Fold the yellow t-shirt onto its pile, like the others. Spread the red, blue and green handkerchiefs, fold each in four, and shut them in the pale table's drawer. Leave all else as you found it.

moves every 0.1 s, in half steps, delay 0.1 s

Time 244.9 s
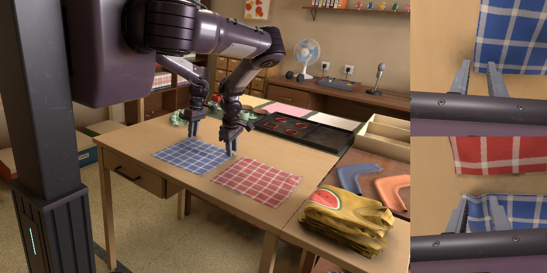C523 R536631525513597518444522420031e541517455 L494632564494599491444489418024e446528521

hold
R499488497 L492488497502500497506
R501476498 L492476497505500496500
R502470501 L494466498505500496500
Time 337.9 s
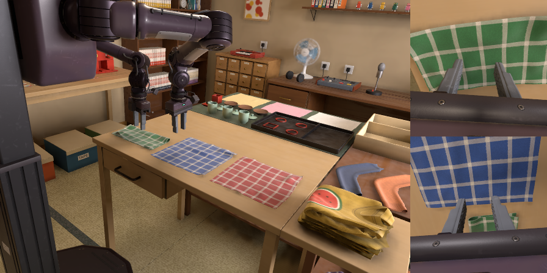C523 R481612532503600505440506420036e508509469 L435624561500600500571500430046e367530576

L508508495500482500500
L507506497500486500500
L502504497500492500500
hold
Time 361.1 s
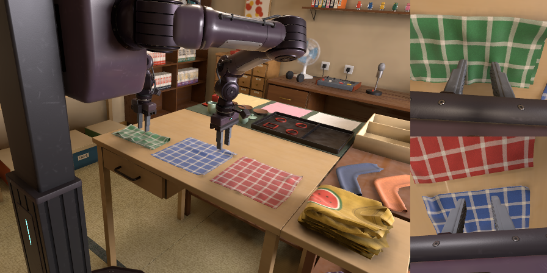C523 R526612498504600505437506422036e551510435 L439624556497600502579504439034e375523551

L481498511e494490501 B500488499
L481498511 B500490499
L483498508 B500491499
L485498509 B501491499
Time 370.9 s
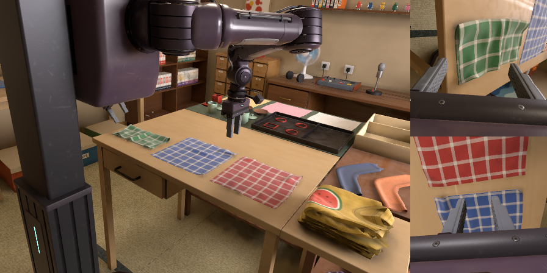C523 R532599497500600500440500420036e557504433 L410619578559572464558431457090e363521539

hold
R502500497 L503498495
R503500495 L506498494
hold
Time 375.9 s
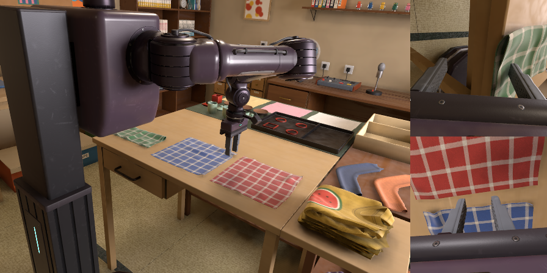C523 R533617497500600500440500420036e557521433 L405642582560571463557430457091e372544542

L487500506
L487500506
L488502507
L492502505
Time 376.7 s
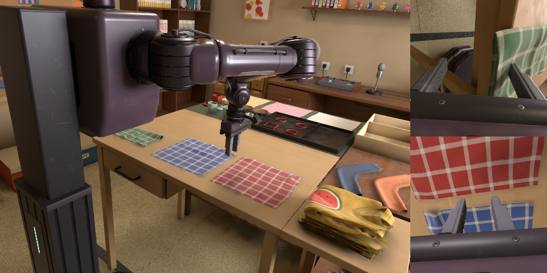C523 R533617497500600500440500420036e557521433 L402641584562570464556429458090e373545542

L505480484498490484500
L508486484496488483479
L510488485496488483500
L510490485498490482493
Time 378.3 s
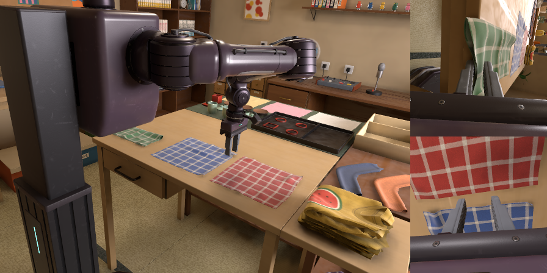C523 R533617497500600500440500420036e557521433 L405633579585545474538412472014e359548534

L498498499
L498500499
hold
hold
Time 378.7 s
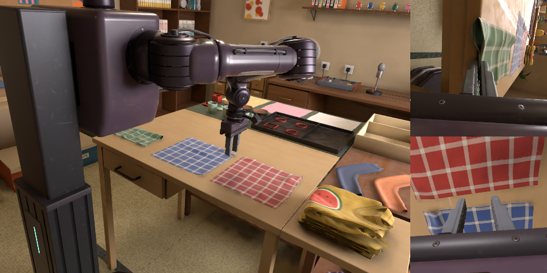C523 R533617497500600500440500420036e557521433 L404633580585545474538412472003e360548534

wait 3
L507492490506500506500
L514484485510502514500
L515480484512502518500
L516478482512502518500
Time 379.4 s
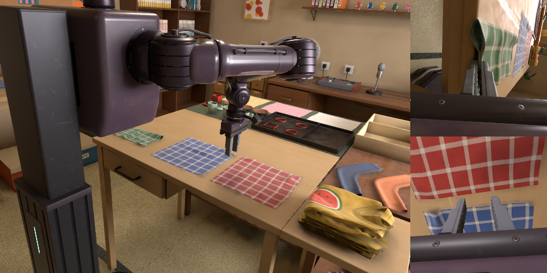C523 R532617497500600500440500420036e557521433 L406632579582552476544416467003e352544530

L515476484512502518500
L516476487513502516500
L518476488514502519500
L519474486514502519500
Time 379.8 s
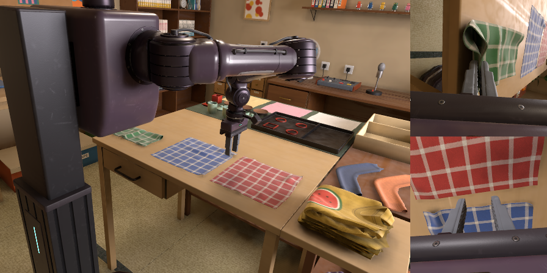C523 R533617497500600500440500420036e557521433 L409627576573565480554427459003e343535525

L518472483514502519500
L519472481513500520500
L518472483513500520500
L518474483513502520500
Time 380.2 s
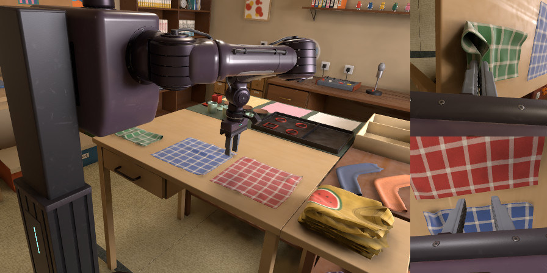C523 R533617497500600500440500420036e557521433 L414622573562577487564440452003e340524523

L518476483512504522500
L518480483512502522500
L518480483512502522500
L518478483511502524500
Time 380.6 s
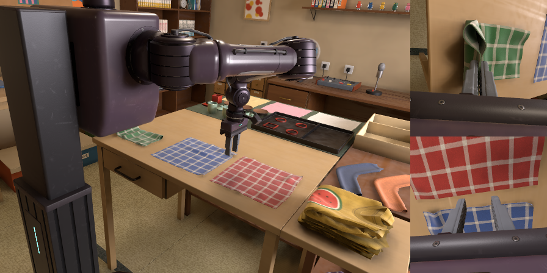C523 R533617497500600500440500420036e557521433 L418617570548587494572457446003e340521523

L518478483511502524500
L518480483514502523500
L521486483514502523500
L522492481512502525500
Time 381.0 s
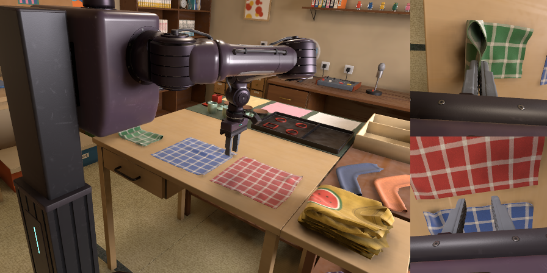C523 R533617497500600500440500420036e557521433 L422613567532595502577475442003e342528525

L522494481512500525500
L522494481512500525500e545562529
L521502483512500522500e545546529
L520508484510500518500e549526532
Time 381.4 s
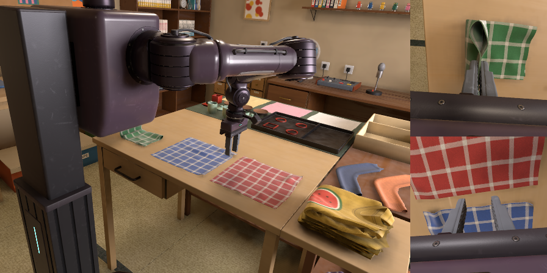C523 R533617497500600500440500420036e557521433 L427612564514598511580495440003e350540530

L517512485508500517500e548500536
L516512487509500515500e549478539
L516512487511500517500e552468541
L514510485510500518500e561464542
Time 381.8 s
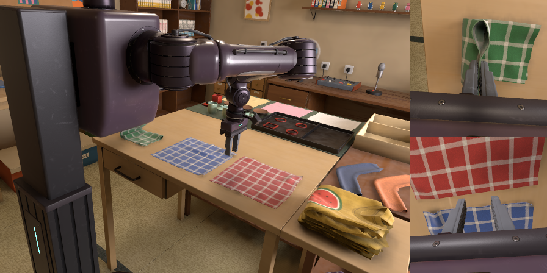C523 R533617497500600500440500420036e557521433 L431615561502598518579510440003e360536538

L517514485509500520500e574464544
L520520484510498521500e589464543
L522524481510498521500e602468538
L522522481510500521500e609466530
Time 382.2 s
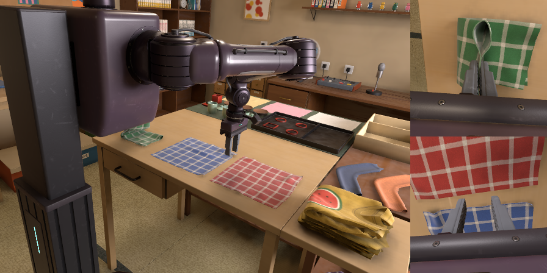C523 R533617497500600500440500420036e557521433 L435619558487596525577526442003e379528547

L516518482508500517500e593478518
L511512486507498512500e571488508
L510512488505498508500e560490503
L512510489505500508500e556492503
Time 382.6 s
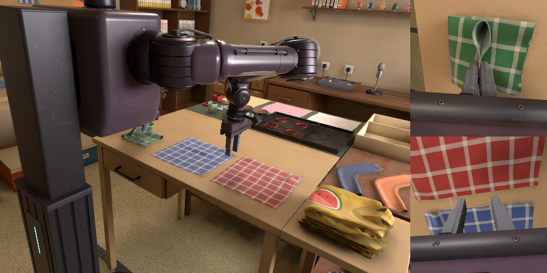C523 R533617497500600500440500420036e557521433 L439623555476592531574538444003e395524549

L513510487505500508500e556500498
L511510486505500508500e555500496
L507506490503500507500e536500500
Le517498499
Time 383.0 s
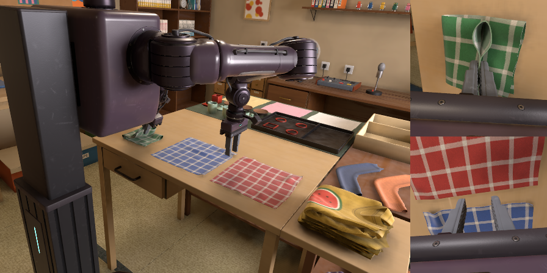C523 R533617497500600500440500420036e557521433 L442626553471590534572544446003e405524549

L498500499
hold
hold
hold
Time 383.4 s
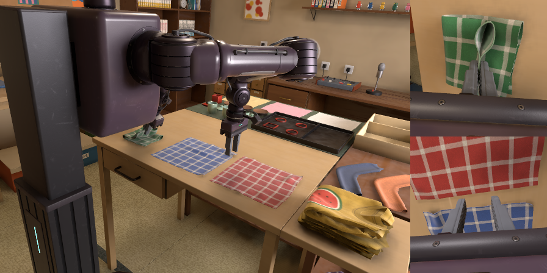C523 R533617497500600500440500420036e557521433 L442626553470589534571544446003e406523549

hold
L498498499
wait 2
L503504495501500503500
L511508490503498507500e544500495
L515510488505498508500e553502492
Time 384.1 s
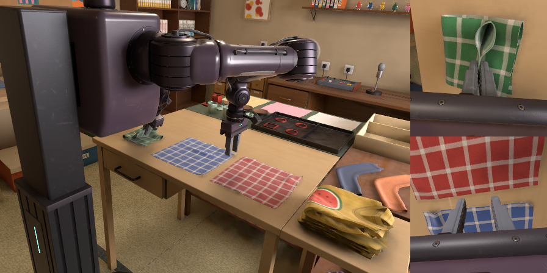C523 R533617497500600500440500420036e557521433 L443627552469589534571545446003e410523548

L516508487503498507500e550502489
L513510487503498507500e548502488
L512510489503500507517e546500487
L508506491e533498490
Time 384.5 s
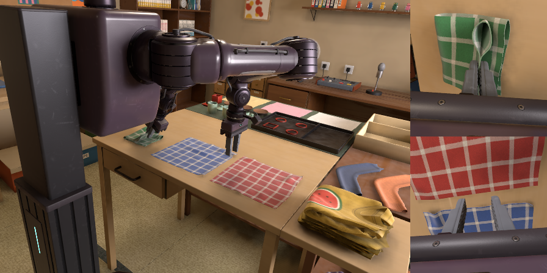C523 R533617497500600500440500420036e557521433 L446629550463586535569551448003e420524546

Le518492495
L499498497
L499498497e512492496
L499500497
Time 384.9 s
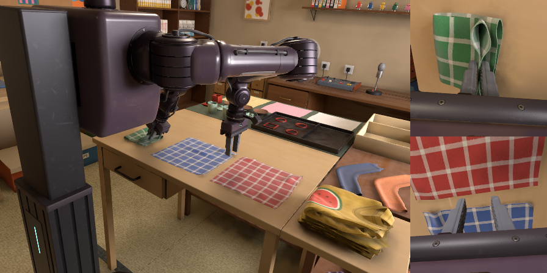C523 R533617497500600500440500420036e557521433 L447630549463586536568551448019e423522545

L502500497
L505500492497498498500
L512500489493498496500
L515502488493500493500
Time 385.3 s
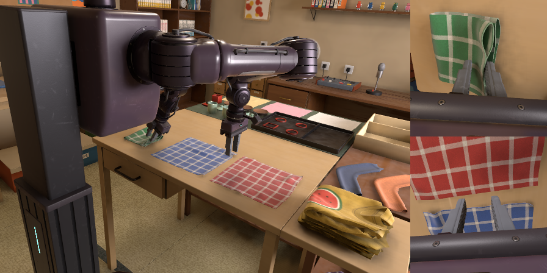C523 R533617497500600500440500420036e557521433 L448630548463587534569550448020e423522545

L514502485493500493500
L515502484491498492500
L517502485489498491500
L518504483489500488500
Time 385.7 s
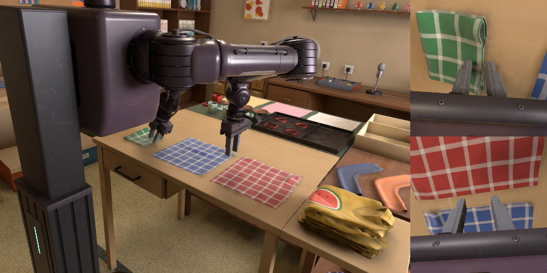C523 R533617497500600500440500420036e557521433 L452631545468591528572542446020e421522546

L517500485489500488500
L513486487490500489500
L511472490490500489500
L508466491489498491500
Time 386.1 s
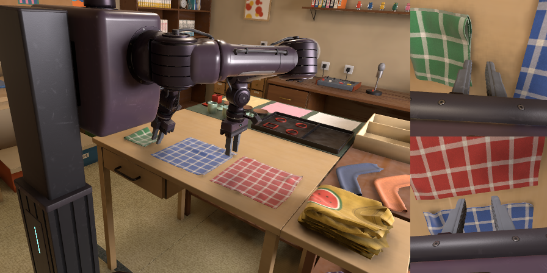C523 R533617497500600500440500420036e557521433 L456629542476595521575531442020e415520547

L508466491491498492500e479478503
L503480495494500494500
L499492497
hold
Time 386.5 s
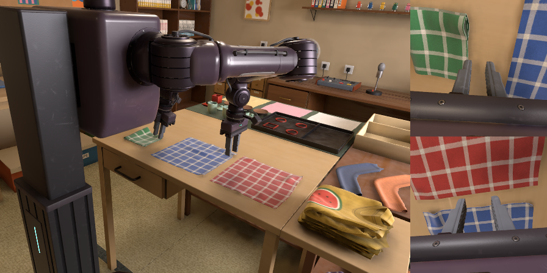C523 R533617497500600500440500420036e557521433 L458624541481597515577524441020e411517548

L498500499
hold
hold
hold
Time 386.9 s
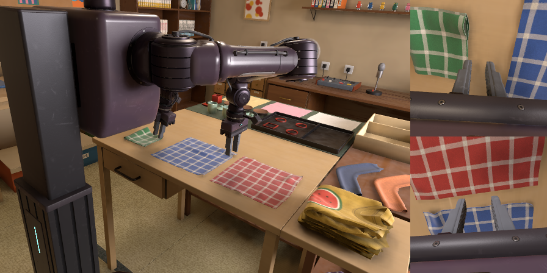C523 R533617497500600500440500420036e557521433 L458624541481597515577524441020e411517548

L497500498
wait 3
R498500503500494500500 L502498494497514501500
R495502508501490498500 L508498488494530501500
R492502512501488498500 L509498487494534501500
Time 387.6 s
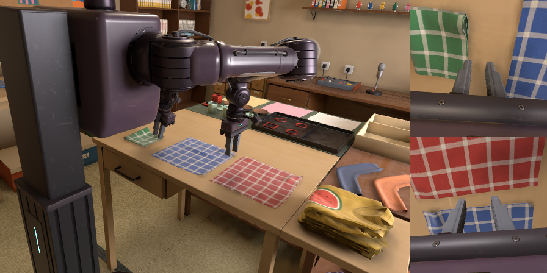C523 R533617498500600500442500419036e557521434 L458624540482597515573523435020e412516548

R494502513501488498500 L507496485494534501500
R494502513500486500500 L507496485493534500500
R494502513498486499500 L507498485493536500500
R493502515499486497500 L507498485493536500500e506492499
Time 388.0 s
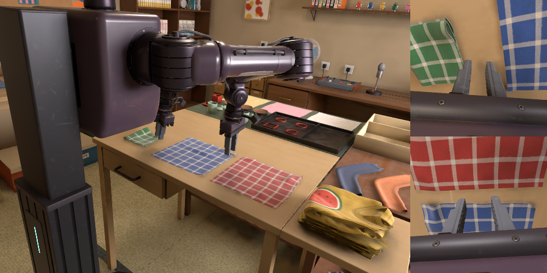C523 R531618501501600500451500413036e555521438 L460624537485598514552520417020e412516548

R492502516501484498500 L507496485494534498500e509490497
R492504516501484498500 L507496485496534499500
R493504515501484498500 L507498485494534501500
R492502516501482498500 L507498485493534500500
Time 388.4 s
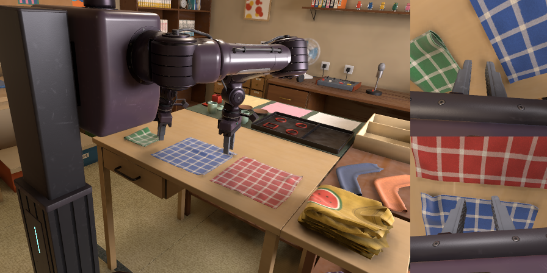C523 R530619505502600500461501408036e553521442 L462623535489598514528516405020e413513547

R492504516501482498500 L507498485493534500500
R491504518501482498500 L507496485494534501500
R491504518501480498500 L508496484494534501500
R492504519501480498500 L508498484493534500500e509492497
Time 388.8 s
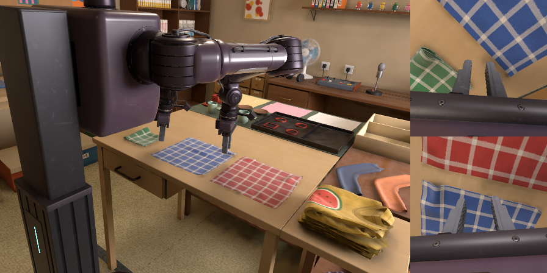C523 R528620509503600501475502403036e551521446 L464623532491599511502511401020e413513547

R490504520499480497500 L507498485494534498503
R490504520499480497500 L507496485496534499500
R491504521501480498500 L505496484494534501506
R491504521501480498500 L507498485493534500500
